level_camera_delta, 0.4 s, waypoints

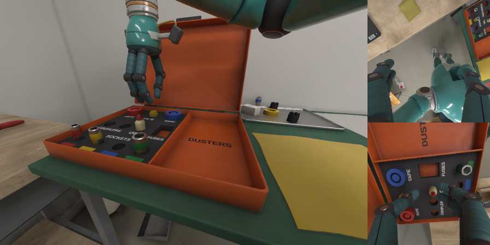R -80 54 304, 0 100 1, -33 1 -94, 36, tips 0 -27 145, 12 26 147, -12 26 147. L -295 -281 -119, 0 100 0, 73 0 68, 126, tips 0 75 145, 12 -74 147, -12 -74 147. Base. Head -43 23. Camera 1072, 0 39 92, 100 0 0

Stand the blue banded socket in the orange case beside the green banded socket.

R657492495504537502501t500500500i500500500m500499500 L501500500500500500500 B500500500
